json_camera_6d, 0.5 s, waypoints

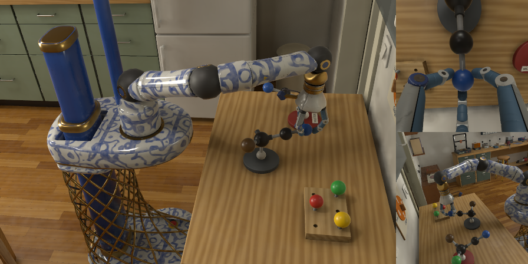R 344 -11 1376, 1 78 63, 68 -46 57, 35, tips 0 -24 146, 22 15 147, -23 14 146. Base. Camera 1001, -7 -79 -60
{"arm": {"position": [0.344, -0.011, 1.376], "rotation": [-0.734, -0.420, 0.534, 0.680, -0.464, 0.569], "gripper": 0.035, "thumb": [0.000, -0.024, 0.146], "index": [0.022, 0.015, 0.147], "middle": [-0.023, 0.014, 0.146]}, "base": [0.000, 0.000, 0.000]}

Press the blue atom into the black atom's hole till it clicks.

{"arm": {"position": [0.344, -0.030, 1.359], "rotation": [-0.732, -0.408, 0.546, 0.681, -0.448, 0.579], "gripper": 0.054, "thumb": [0.000, -0.034, 0.146], "index": [0.033, 0.019, 0.146], "middle": [-0.030, 0.018, 0.146]}, "base": [0.000, 0.000, 0.000]}
